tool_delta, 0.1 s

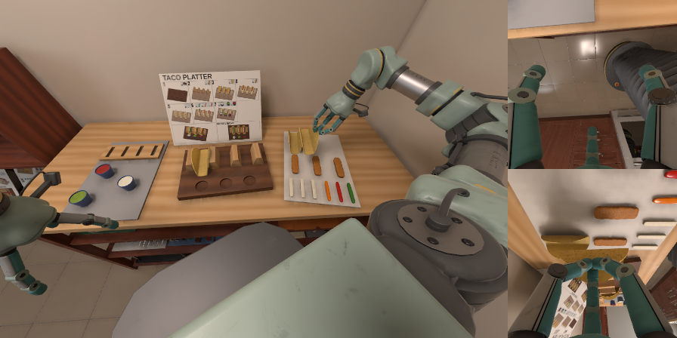R 246 397 521, -34 94 5, -56 -17 -81, 1, tips 0 -8 146, 7 3 146, -8 6 148. L -400 385 110, 0 100 0, 88 0 48, 142, tips 0 82 147, 71 -41 147, -71 -41 147. Base. Head -29 50. Camera 554, 0 77 64, 100 0 0

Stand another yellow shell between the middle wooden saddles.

R465554516496500495499t500506497i493497496m509494495 L500500500500500500500 B500500500
